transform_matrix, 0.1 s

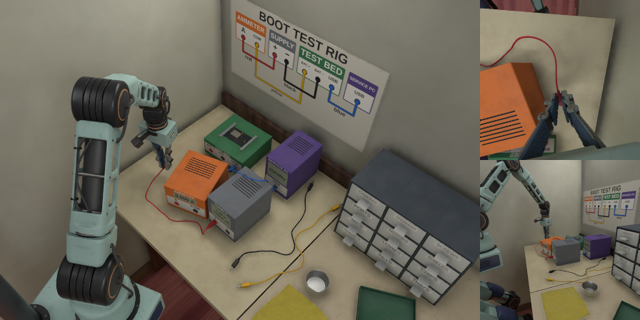R 515 129 830, 1 0 -100, 4 100 0, 10. Base. Camera -216 -428 1902, 60 24 -76, 38 -92 1
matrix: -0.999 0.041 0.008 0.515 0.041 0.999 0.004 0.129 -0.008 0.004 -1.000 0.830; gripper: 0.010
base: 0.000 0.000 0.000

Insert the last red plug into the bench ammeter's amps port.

matrix: -1.000 0.023 0.000 0.461 0.023 1.000 0.001 0.129 0.000 0.001 -1.000 0.830; gripper: 0.000
